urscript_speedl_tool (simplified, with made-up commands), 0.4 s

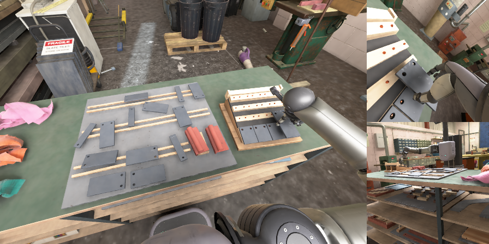R 409 446 336, -2 99 13, 99 0 15, 36, tips 12 6 105, 12 70 105, 5 38 53, -8 36 47. Base. Head -14 53. Camera 1348, 0 80 61, 100 0 0

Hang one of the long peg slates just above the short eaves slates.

speedl(in_tool([0.006, 0.000, 0.002, -0.02, 0.02, 0.02]), a=5)
rq_move(189)
set_thumb([0.001, 0.000, -0.003])
set_index([0.000, 0.000, 0.000])
set_middle([0.000, 0.000, 0.000])
set_ring([0.000, 0.000, 0.000])
set_base([0.000, 0.000, 0.000])
set_head([0.00, 0.00])
